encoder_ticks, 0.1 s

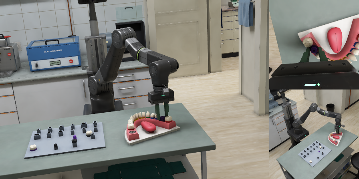R joints -31 51 47 0 82 20, 655 279 940, 0 0 -100, 19 -98 0, 30. Torso joints 377. Base. Camera 2191 44 1567, -95 7 -30, 10 99 -8
1698,2630,2583,2049,2978,2270,30,377,0,0,2048

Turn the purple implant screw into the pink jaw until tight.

1698,2630,2582,2048,2981,2104,35,377,0,0,2048
